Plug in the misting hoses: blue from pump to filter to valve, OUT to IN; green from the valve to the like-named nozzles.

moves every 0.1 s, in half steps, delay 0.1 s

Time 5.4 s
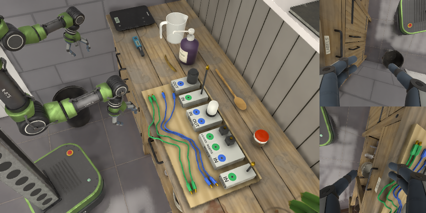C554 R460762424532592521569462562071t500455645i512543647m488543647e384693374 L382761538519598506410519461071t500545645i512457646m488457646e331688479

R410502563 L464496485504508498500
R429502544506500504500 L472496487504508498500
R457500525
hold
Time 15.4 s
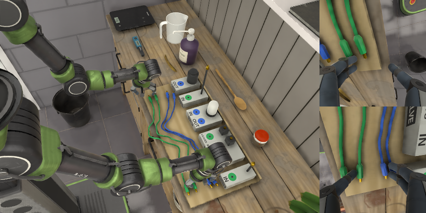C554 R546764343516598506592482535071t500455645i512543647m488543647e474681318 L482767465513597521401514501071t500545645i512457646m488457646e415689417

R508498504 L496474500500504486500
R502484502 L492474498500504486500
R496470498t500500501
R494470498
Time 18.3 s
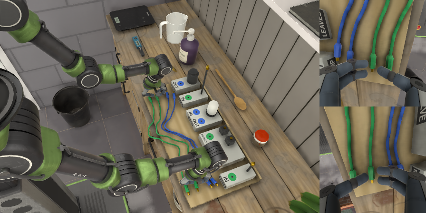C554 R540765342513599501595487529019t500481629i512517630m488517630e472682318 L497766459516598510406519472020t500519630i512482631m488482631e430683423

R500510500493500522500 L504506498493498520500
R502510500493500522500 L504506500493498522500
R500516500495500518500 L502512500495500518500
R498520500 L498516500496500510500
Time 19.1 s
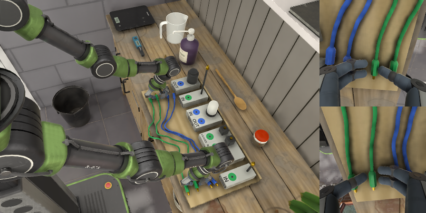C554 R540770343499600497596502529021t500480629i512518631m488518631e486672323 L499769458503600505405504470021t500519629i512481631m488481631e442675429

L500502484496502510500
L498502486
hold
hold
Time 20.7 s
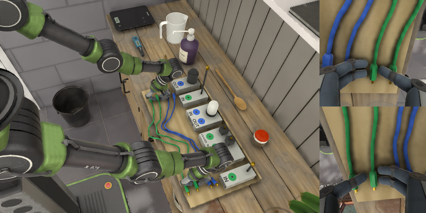C554 R540770343499600497596502529021t500480629i512518631m488518631e486672323 L499770456498600503404499471021t500519629i512481631m488481631e449670430

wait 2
R498496498t500504500i500495500m500495500 L494496494t500495500i500505500m500505500
R500496500500502498500 L490496492500498500500
Rt500504500i500495500m500495500 Lt500495500i500505500m500505500
Rt500504500i500495500m500495500 Lt500495500i500505500m500505500
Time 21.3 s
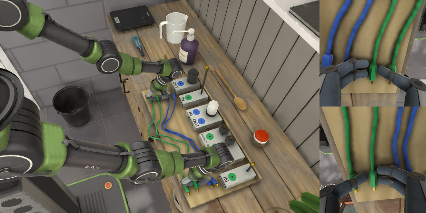C554 R540770343499600497596502529014t500483629i512515631m488515631e486672323 L499770456498600503405499470013t500515629i512485631m488485631e447671429

Rt500504500i500495500m500495500 Lt500497500i500505500m500501500
R496498498t500499500i500495500m500499500 Lt500501500i500505500
Rt500499500i500495500m500501499 Lt500498499i500501499m500502499
Rt500503499i500499499m500497499 Lt500495497i500503498m500505498
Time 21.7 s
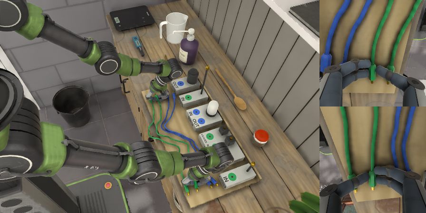C554 R540770343500600497596501528010t500484630i512510631m488512631e486673323 L498770455498600503405499470010t500515630i512489631m488486631e447672429

Rt500506498i500498498m500496498 Lt500492496i500504497m500506497
hold
hold
R498486498502504496500 L498484498500496494500
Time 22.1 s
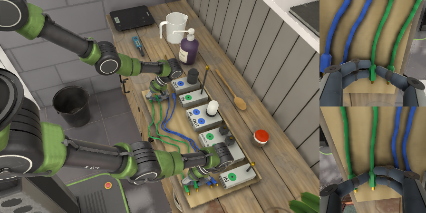C554 R540770343500600497596501528009t500486629i512510631m488512631e486673323 L498770455498600503405499470008t500513629i512488631m488487631e447672429

R498472498504510490500 L498472496502490488500
R496460498511522478500 L498460496501480474500
R494454498517534467500 L494454494501470462500
R492442496525542457500m500496498 L494442494499462452500
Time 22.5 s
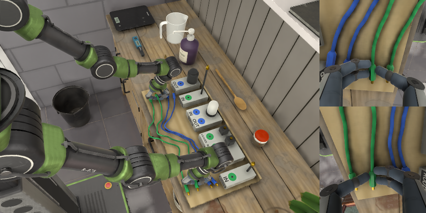C554 R541766343507600499597494522009t500486629i512510631m488512631e475681318 L499766455505600503407506464008t500513629i512488631m488487631e435680426

R494426496529548453500t500505497i500497498m500495498 L494428492498458444500
R496412496535550451500t500506497i500496498 L498412492494456440500
R500404498541550451500 L502406490490456438500
R504404498545550453500 L510404486486456438500
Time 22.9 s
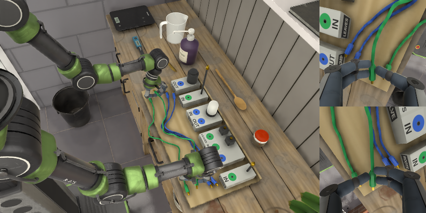C554 R541755343532594509595468494008t500486629i512510631m488512631e454690310 L499755454533594506423531444008t500513629i512488631m488487631e416689419

R508406500549548455500 L515406482482458437500
R512412502553546454500 L521412479478460437500
R518422503557542456500 L527422477476462435500
R522436503559540456500 L533436475472464435500
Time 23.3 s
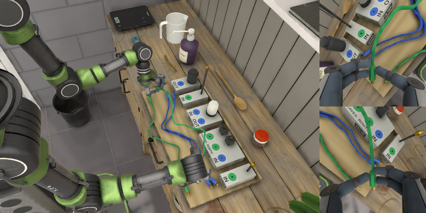C554 R543741343558579520578453460008t500486629i512510631m488512631e438693304 L503741451561579509452546425008t500513629i512488631m488487631e402692413

R526452505563536458500 L537452475470468435500
R532464507565532460500 L543464473466472435500
R538472507567530460500 L551472468464474435500
R544478509569526462500 L561478462462478435500
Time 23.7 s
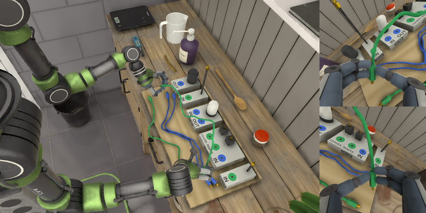C554 R548733345578555530557456431008t500486629i512510631m488512631e428693302 L510733447583555510482543412008t500513629i512488631m488487631e395693408

R550482508571522464500 L569482454460480435500
R554486508571518464500 L580484442460484435500
R560486506571514466500 L590486429460488435500
R562488502561510470500 L595490413466492445500
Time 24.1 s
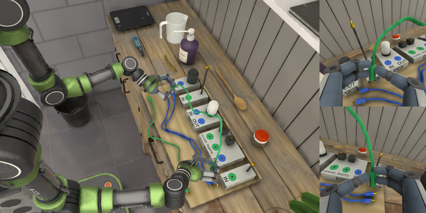C554 R555729347589529536543474414008t500486629i512510631m488512631e429693302 L520729440595529510502528404008t500513629i512488631m488487631e394693407

R562488500545508477500 L597494401475494461500
R556490498528504485500 L597498389483498476500
R550492500 L594498379
R544494501 L590498373
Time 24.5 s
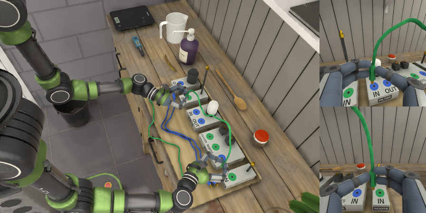C554 R566727348593505536537494407008t500486629i512510631m488512631e441693304 L537727424599506512511509401008t500513629i512488631m488487631e404692410

R540498501 L588498371
R540498499502500500500 L586500369
R538498499 L586500369
R536500499 L582500375
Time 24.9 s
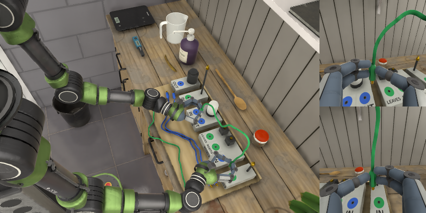C554 R573727348593504537537496407008t500486629i512510631m488512631e449691304 L552727404599504512511508401008t500513629i512488631m488487631e417690408

R532502499 L574500382
R526502499 L561502402
R518500499 L546502423
R512498500 L529500451500500500500
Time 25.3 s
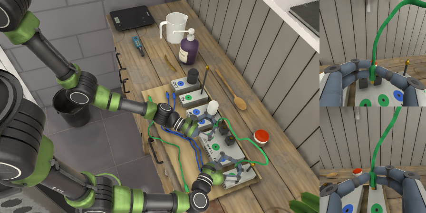C554 R579728347593504537537496407008t500486629i512510631m488512631e454690304 L564728386599504511511508401008t500513629i512488631m488487631e430685403

hold
hold
L498498498
hold
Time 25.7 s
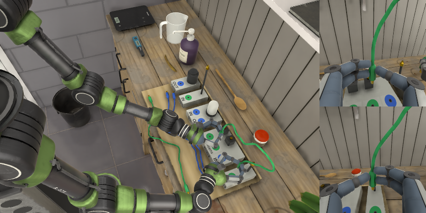C554 R580728347593504537537496407008t500486629i512510631m488512631e455690304 L567728382599504511511508401008t500513629i512488631m488487631e433684401

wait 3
R496498502 L498498502
R496498504 L498498504
hold
hold
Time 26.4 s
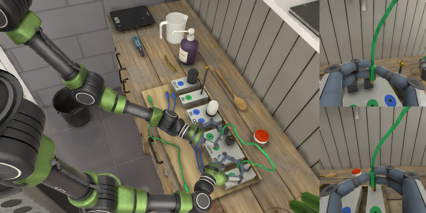C554 R580728347593504537537496407008t500486629i512510631m488512631e455690305 L567728382599504511511508401008t500513629i512488631m488487631e433683401

hold
hold
R498504500 L496504500e504504500
R498518500e504518500 L496516500e504518500
R498536500e504536500 L496536500e506534500
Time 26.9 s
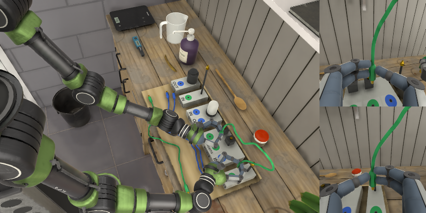C554 R580728347593504537537496407008t500486629i512510631m488512631e455690305 L567729382599504511511508401008t500513629i512488631m488487631e433683401

R498554500e506548502 L498554500e510544500
R498564502e508554502 L498564500e512550500
R498564502e508556502 L498564500e512552500
R498558502e504556500 L498560500e506554500
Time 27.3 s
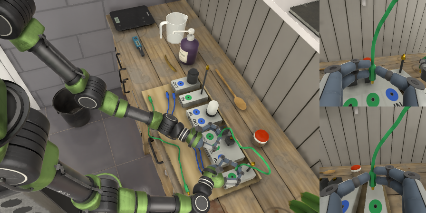C554 R580738347593504537537496407008t500486629i512510631m488512631e456699305 L567739382599504511511508401008t500513629i512488631m488487631e434692401

R496556500e502558500 L496556502e504556500
R496550500e500558500 L496550502e500558500
R496536500e496552500 L496536502e494554502
hold
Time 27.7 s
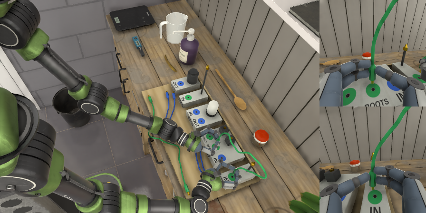C554 R580747347593504537537496407008t500486629i512510631m488512631e456708305 L567747382599504511511508401008t500513629i512488631m488487631e434701401

hold
hold
hold
R498504498 L498504498
R498506494 L498506496
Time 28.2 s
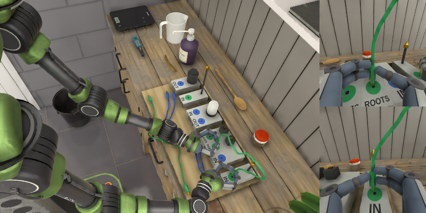C554 R580748347593504537537496407008t500486629i512510631m488512631e455710305 L567748382599504511511508401008t500513629i512488631m488487631e433703401

R498512494 L498510496
R498514496 L498514498
R498514498 L498514500
R498512500 L496514502
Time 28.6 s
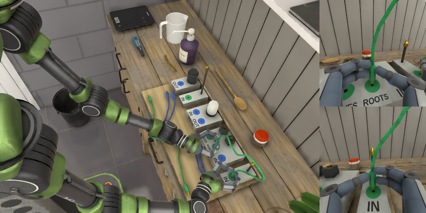C554 R580750347593504537537496407008t500486629i512510631m488512631e457709304 L567750381599504511511508401008t500513629i512488631m488487631e435702401

R496512500 L496512502
R496510502 L496510502
R496508502
hold
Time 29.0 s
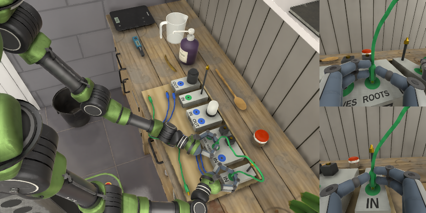C554 R580752346593504536537496407008t500486629i512510631m488512631e458709304 L567752381599504511511508401008t500513629i512488631m488487631e437701401

hold
L498504502
hold
hold
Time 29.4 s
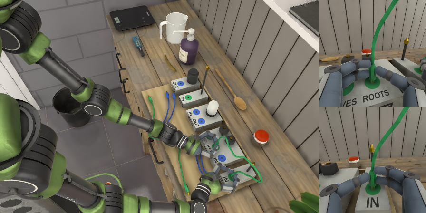C554 R580752346593504537537496407008t500486629i512511631m488512631e458709305 L567752381599504511511508401008t500513629i512488631m488487631e438701401

hold
hold
hold
R496510500t500507496i500495497m500494497 L496510500t500493496i500505497m500506497
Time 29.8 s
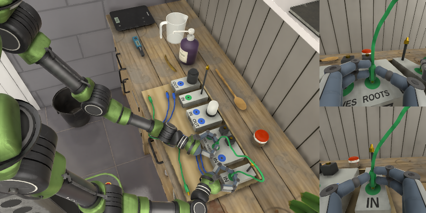C554 R580752347593504537537496407008t500486629i512511631m488512631e458709305 L567752381599504511511508401008t500513629i512488631m488487631e438701401

R496516500t500511493i500491495m500490495 L496518500t500488492i500509495m500510495
R496522500t500514490i500489493m500488493 L494524500t500486490i500511494m500512494
R496528500 L494528500
R496528500 L494530502
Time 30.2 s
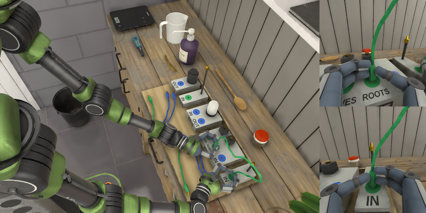C554 R580753346593503537537496407007t500488628i512511631m488512631e460708305 L567753381599504511511508401007t500512628i512488630m488487631e441699400

R496532500 L494534502t500487492
R496532500t500512493
hold
hold
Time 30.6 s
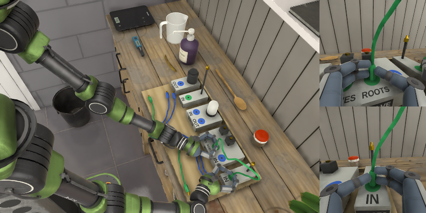C554 R580754346593502537537495407006t500488627i512511631m488512631e462708305 L567755381599503511511508401007t500511627i512488631m488487631e446696400

L494524502
hold
hold
hold
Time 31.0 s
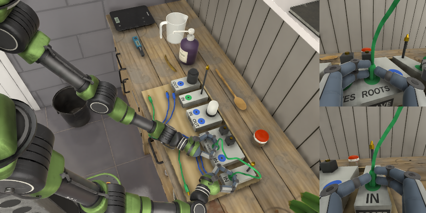C554 R580755347593503537537495407006t500489627i512511631m488512631e462708305 L567755381599503511511508401007t500511627i512488631m488487631e445696400

R496524498
R496520498 L494520502
R496512498 L494512502
R498504498 L494504502
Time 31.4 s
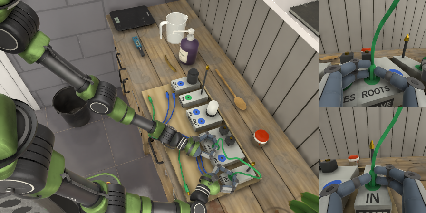C554 R580755347593503537537495407006t500489627i512511631m488512631e462708305 L567755381599503511511508401007t500511627i512488631m488487631e445697400

R498498500 L494500502
R498494500 L496496502
L496496502
Rt500509495i500490494m500490494
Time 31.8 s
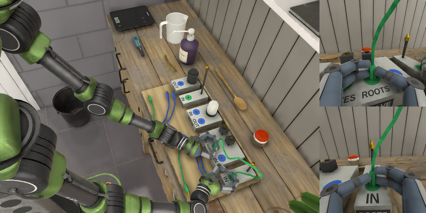C554 R580755347593504536537496407006t500488627i512511631m488512631e460709305 L567755381599504511511508401007t500511627i512488631m488487631e441699400

Rt500507497i500492496m500492496 L494496502
Rt500504499i500494497m500494497
Rt500502500i500496498m500496498
hold
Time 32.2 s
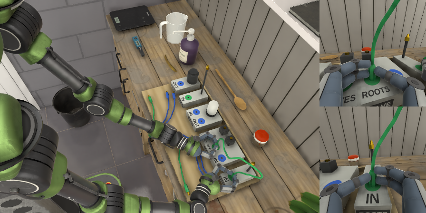C554 R580754347593504536537496407006t500488627i512511631m488512631e459709305 L567755381599505511511508401007t500511628i512488631m488487631e440700400

R498498500498500500500t500502500i500497498
R498504502494500500500
R498510502490500500500
R498516502t500503499
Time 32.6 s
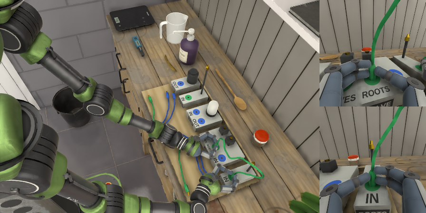C554 R580754346593505536537495407007t500487629i512511631m488511631e459709305 L567755381599504511511508401007t500511628i512488631m488487631e440700400

R496522502494500502500
R496526502t500504498i500496497m500496498
R496530502
Rt500505497i500494497m500495498
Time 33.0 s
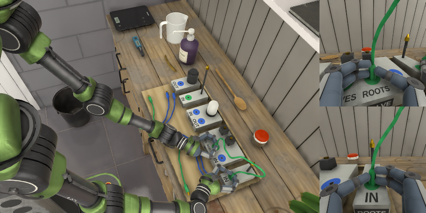C554 R580756346593505536537492407008t500487629i512512631m488511630e460708305 L567754381599504511511508401007t500511628i512488631m488487631e440699400

Rt500503499i500496498m500497499
hold
hold
R498508502
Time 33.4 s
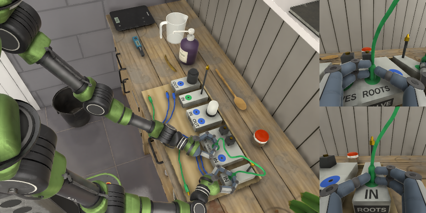C554 R580757346593506536537492407008t500487628i512512631m488511630e460708305 L567754381599504511511508401007t500511628i512489631m488487631e440699400

R498504502
R498500504
R498498504
hold
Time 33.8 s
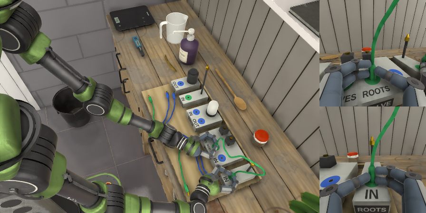C554 R580757346593507536537492407008t500487628i512512631m488511631e459709305 L567755381599504511511508401007t500511628i512488631m488487631e440700400

R500498504
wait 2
R500496504t500501499i500498499m500499499 L498498502t500489493i500510494m500510494
R500494504t500501500i500499500m500499500 Lt500496497i500503497m500504496
R496494502t500498500i500502500m500502500 L494500500t500505501i500496500m500497499
R492494500t500497500i500503500m500503500 L490498500t500508502i500493500m500494500
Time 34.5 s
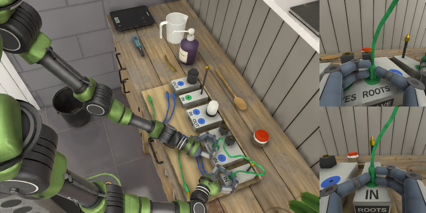C554 R580756347593507536537492407009t500486628i512513631m488511631e459709305 L567755381599504511511508401009t500513628i512487630m488486631e440700401

R484492496t500495500i500504500m500505500 L480496499t500508502i500493500m500494500
R474490493i500504500 L470494497
R462488487t500497501m500505500 L458488495t500502500i500498500m500499500
R455484483i500502500 L452484495
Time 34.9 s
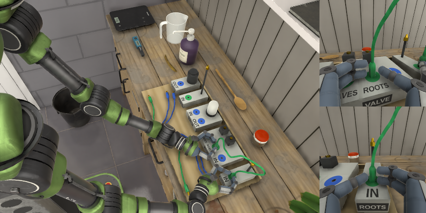C554 R577755346593507536537492407018t500482628i512517631m488516631e454710304 L563754381599505511511508401022t500520630i512481630m488481631e433703401

R464486487t500499501 L462486497
L476490501
L490494500
hold
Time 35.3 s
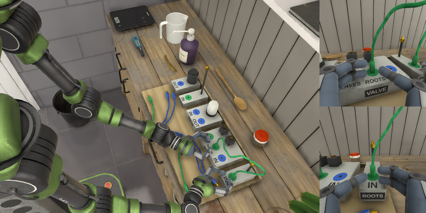C554 R572754344593507536537492407020t500481629i512518631m488518631e449711304 L559752381599504511511508401022t500520629i512481630m488482631e427706401

hold
hold
hold
hold
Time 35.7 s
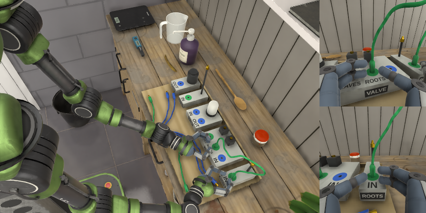C554 R573754344593507536537492407020t500481629i512518631m488518631e449711303 L559752380599504511511508401022t500520629i512481630m488482631e426706401

R496498500
L496498500
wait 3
R496494500 L496494502
R496482500e502484500 L498482502e504484500
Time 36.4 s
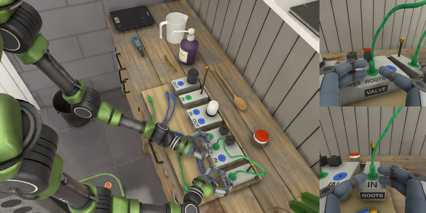C554 R572754344593507536537492407020t500481629i512518631m488518631e449711303 L559752380599504511511508401022t500520629i512481630m488482631e426706401

R498464502e502466500 L498464502e504466500
R498444502e500452500 L498444500e500452500
R498434502e498446500 L498432500e496448500
R496434500e498446500 L496432500e496446500
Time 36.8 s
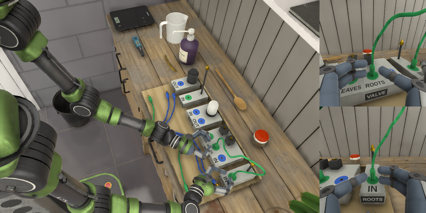C554 R573749344593507536537492407020t500481629i512518631m488518631e449708303 L559748380599504511511508401022t500520629i512481630m488482631e426703401

R496438500e500444500 L496438500e500444500
R498440500e502444500 L496442502e502442500
R498444500e504442500 L498444502e506442500
R498454500e510442502 L498454502e512438500
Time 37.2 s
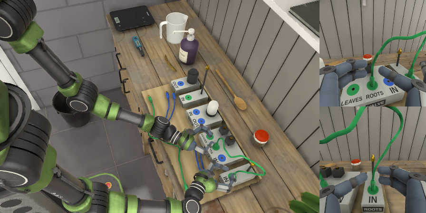C554 R572739344593507536537492407020t500481629i512518631m488518631e448699303 L559738380599504511511508401022t500520629i512481630m488482631e425694402

Re510458502 Le512454500
hold
hold
hold
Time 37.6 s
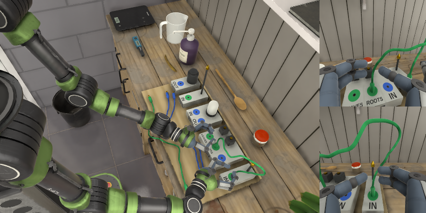C554 R572734344593507536537492407020t500481629i512518631m488518631e449692303 L559733381599504511511508401022t500520629i512481630m488482631e426687401

R498496502
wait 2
R490502498494492500500 L484504514506508496500
R480508497488480500500 L469512531512516492500
R468518493476464501500 L446522558520530487500
